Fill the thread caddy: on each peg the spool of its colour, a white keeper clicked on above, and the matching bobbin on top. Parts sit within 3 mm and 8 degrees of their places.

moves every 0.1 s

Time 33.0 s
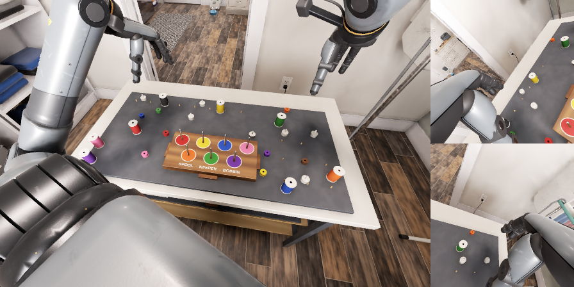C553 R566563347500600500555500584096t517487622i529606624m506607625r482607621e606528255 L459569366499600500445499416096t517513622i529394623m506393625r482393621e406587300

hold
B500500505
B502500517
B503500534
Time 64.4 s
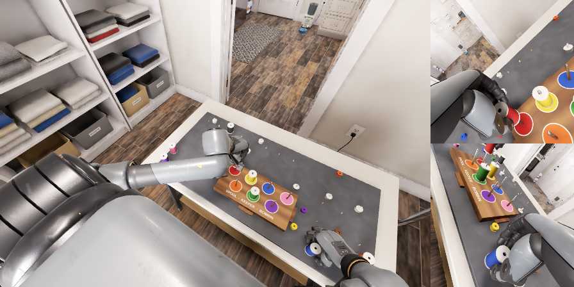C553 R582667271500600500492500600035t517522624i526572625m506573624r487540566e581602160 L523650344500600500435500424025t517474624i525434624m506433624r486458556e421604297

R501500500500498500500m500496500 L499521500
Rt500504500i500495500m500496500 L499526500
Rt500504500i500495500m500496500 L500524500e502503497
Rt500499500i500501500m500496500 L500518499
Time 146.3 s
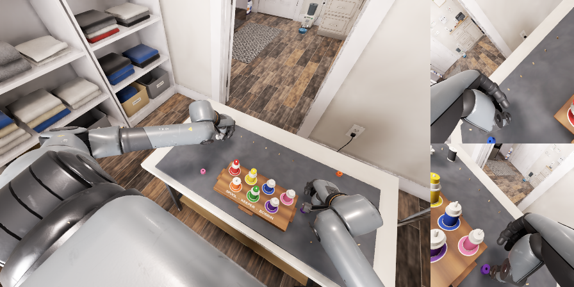C553 R584654304499600500529501596038t516520624i526574625m506574625r487540567e592612193 L513648369500600501430500429006t517464623i525441625m506442624r487460565e416588312

R513538492500504499500 L511492451499503500500t500497500i500504500m500504500
R503530497 L509495456t500495500i500505500m500505500
R500514499 L505498476i500505500
L502499493t500496500i500505500m500503500
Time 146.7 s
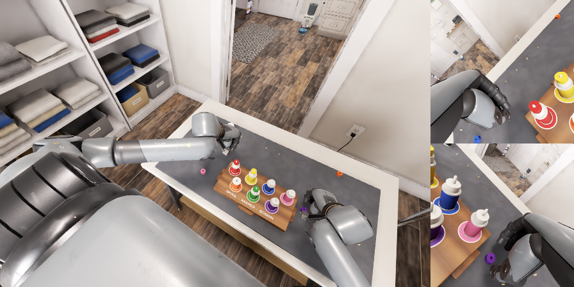C553 R586664303500600500531500595038t516520624i526574625m506574625r487540567e590613190 L516646354500600500429500430000t517460624i524446625m506447624r487460567e414590307

Lt500497499i500502499m500502499r500500499
Lt501492497i500504498m500504498r500500497
R500500500 L500499501t501491497i500505498m500504498
R500503500 L499491503500499500500t501499499i500499500m500497500r500500499
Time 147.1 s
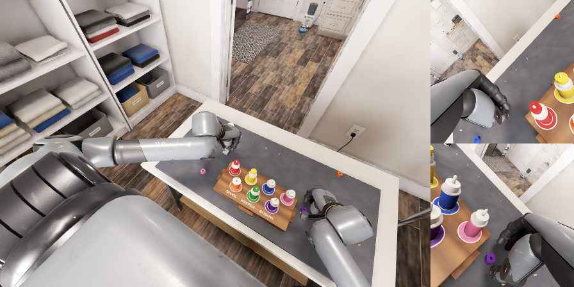C553 R586664303500600500531500595038t516520624i526574625m506574625r487540567e589613190 L516645354500600500429500430000t517458623i524447624m506449624r487460564e414590307

R500506500 L497486508500497500500t500513501i501487501m500485501r500500501
R500507500 L493495523500492500500t500523501i502479501m500477501r500500502
R500507500 L490509538500488500500t500522501i502481500m500480501r500500502
L487520545500486500500
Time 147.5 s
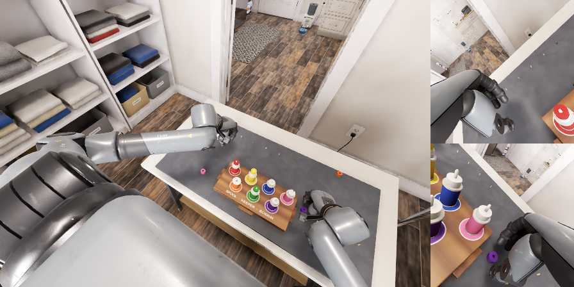C553 R586667303500600500531500595038t516520624i526574625m506574625r487540567e589613190 L513645366500600500438500421034t517478624i526428625m506427625r487460566e415590309

L486524546500485500500
R500500500 L487526545501484500500
L487527543501484500500
L489527538501486500500
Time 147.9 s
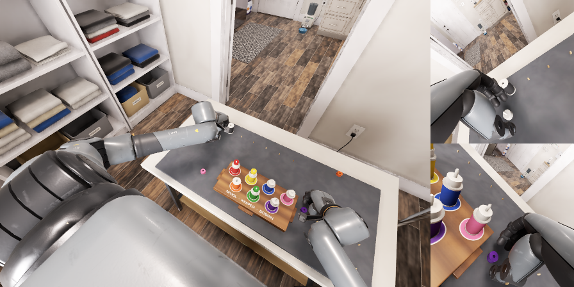C553 R586667303500600500531500595038t516520624i526574625m506574625r487540567e588613190 L507657385500600499458499409040t517481624i526425625m506425625r487460567e423596310

L491526532501488500500
L494522521501492500500
L497517511501495500500
L498509503
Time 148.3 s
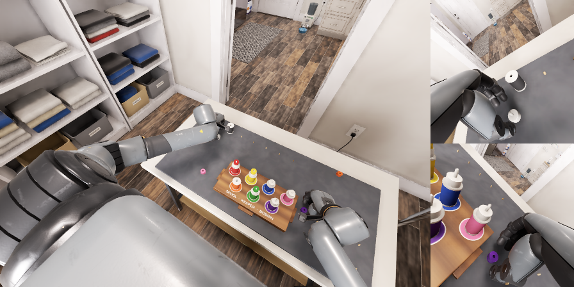C553 R586667303500600500531500595038t516520624i526574625m506574625r487540567e588613190 L505665393500600500469500405040t517482624i526425625m506425625r487460567e430600311

hold
L500500500
hold
Rt500503500i500497500m500497500 L501501500t500495500i500503500m500503500
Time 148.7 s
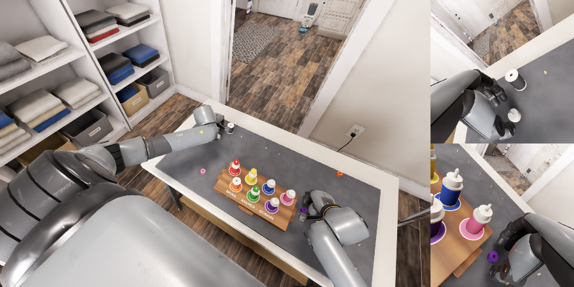C553 R586667303500600500531500595038t516520624i526574625m506574625r487540567e588613190 L505666393500600500469500405040t517481624i526425625m506425625r487460567e430601310

R500503503t500505500i500495500m500495500 L502504500i500501500m500502500
R500507505t500501500i500498500m500498500 L503508501t500492499i500503500m500503499r500500499
R499511504t501505499i500498499m500498499r500500499 L502513501t500499500i500501500m500501500r500501500e506502502
R499513501t500501500i500498500m500499500r500499500 L501516500t500496499i500502500m500503499r500500499
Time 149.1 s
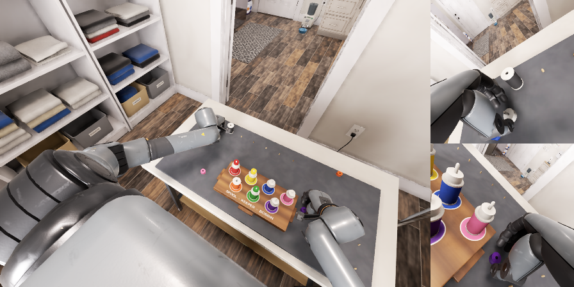C553 R586670304500600500531500595031t516523624i526571624m506571624r487540566e588614192 L506669393500600500468500405031t517475623i526428625m506428624r487460566e432601311

R499511500t501503500i500498500m500498500r500499500 L500514500t500501500i500502500m500502500r500500501
R500507500t501506499i500497500m500497500r500500498 L500509499t500498500m500501500r500499500
R500503500t501510498i500495499m500495499r500500497 Lt500502500r500500501
Rt500498500i500501500m500501500r500500501 L499501500
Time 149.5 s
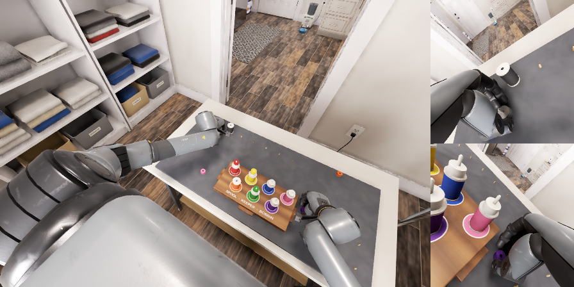C553 R586674304500600500531500595019t518531622i525566624m506566624r487540564e587615192 L506673393500600500469500405029t517475623i526430625m506429624r487460567e434603310

Rt499495501i500502501m500502501r500500502
Ri500503501
Lt500498500i500502500m500502500
L500500500500501500500t500496500i500505500m500505500
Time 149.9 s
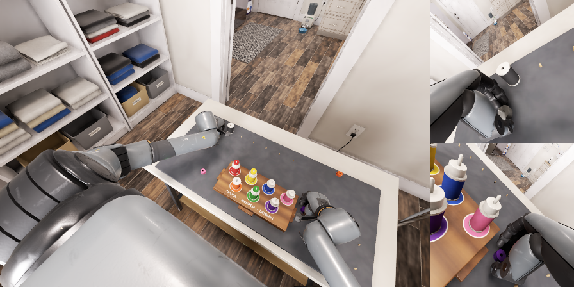C553 R586674304500600500531500595028t517525624i526569625m506569625r487540567e587615192 L506673393500600500468500405028t517476623i526431625m506430624r487460567e434603310

L500500500500503500500
Lt500496500i500505500m500505500
Lt500497500i500505500m500505500
Lt500497500i500505500m500505500
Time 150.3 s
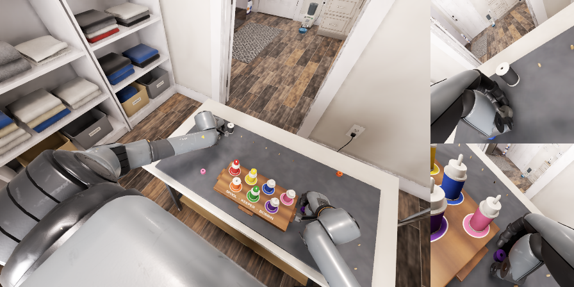C553 R586674304500600500531500595028t517525624i526569625m506569625r487540567e587615192 L506673393500600500466500406019t517472623i525436625m506437625r487460567e433602311

Lt500502500i500500499m500505500
Lt500499500i500501500m500501500
L500498500t500494499i500503499m500501499r500500499
L500489500t501490498i500505499m500501499r500500497
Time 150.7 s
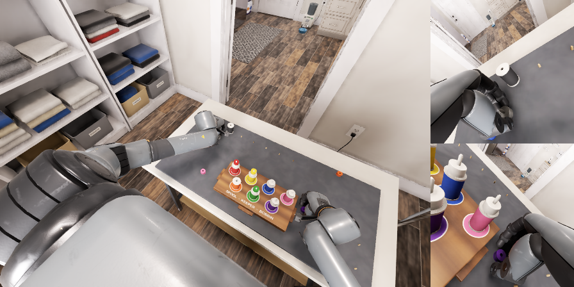C553 R586674304500600500531500595028t517525624i526569625m506569625r487540567e587615192 L506673393500600500466500406019t517473624i525437625m506438625r487460567e433602311

L500478498500501500500t500495499i500503499m500501499
L502469490500503500500t501495499i500503499m500502499r500500497
L505464480500506500500t501494499i500504499m500503499r500500497
L508466468500508500500t501493498r500500497
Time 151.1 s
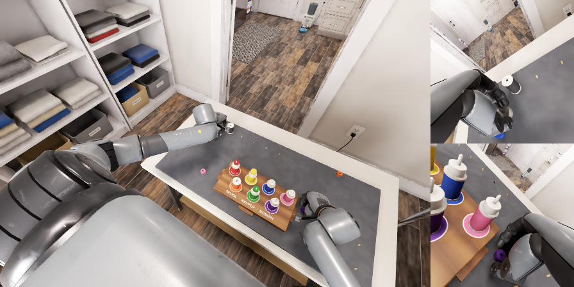C553 R586674304500600500531500595028t517525624i526569625m506569625r487540567e587615192 L507659387500600501460501408017t517471624i525437625m506438624r487460563e427598310

L511471459499509500500t501492498i500505499r500500497
L512477454499510500500t501491498m500504499r500500497e481490494
L512481452499510500500i500506498m500504498e483491493
L512485450499510500500r500499497e486494492
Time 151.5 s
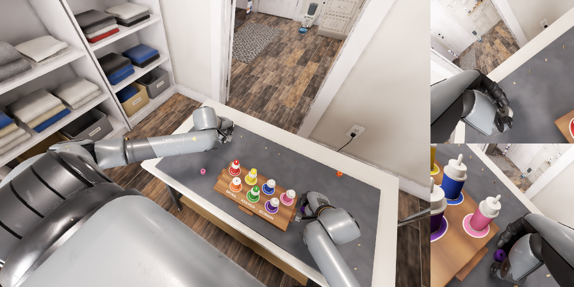C553 R586674304500600500531500595028t517525624i526569625m506569625r487540567e587615192 L512650370500600500449500414017t517471623i525437625m506438625r487460559e418594307

L513487449500511500500
L513489449500511500500
L513491449499511500500t501490497r500499499
L513494449499510500500
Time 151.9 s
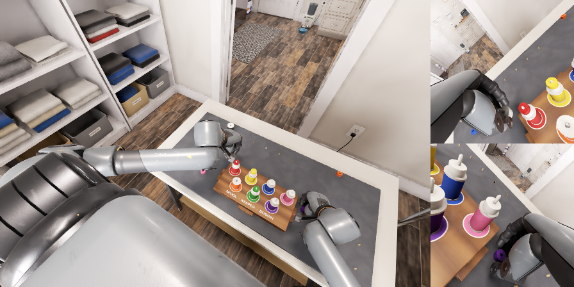C553 R586674304500600500531500595028t517525624i526569625m506569625r487540567e587615192 L517645348500600500436501423017t517471623i525438624m506439624r487459557e414594303

L513498450499509500500
L512505455499508500500
L509511463500507501500
L506514476500505500500
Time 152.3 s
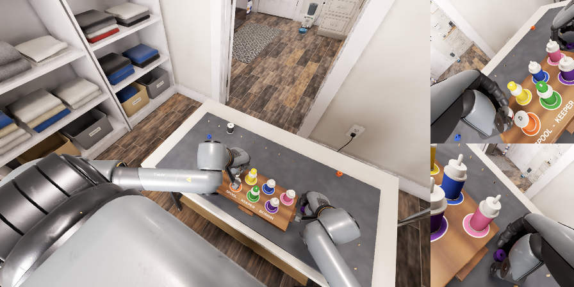C553 R586674304500600500531500595028t517525624i526569625m506569625r487540567e587615192 L522647328500600501427500432016t517471623i525438624m506438624r487458557e415598299

L503515489499503500500e500503497
L501510496
hold
L500500500
hold
Rt500503500i500496500m500496500
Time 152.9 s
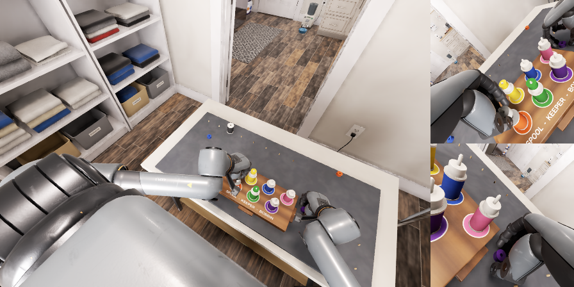C553 R586674304500600500531500595028t517525624i526569625m506569625r487540567e587615192 L523651326500600500425500433016t517471623i525438624m506438624r487458557e415599298

R501500500500499500500t500506500i499494500m500494500 L500503501
R501500501500498500500 L500506501
R501500501t500505500i499494500m500494500 L500507501
Rt500504500i499494500m500494500 L500506500
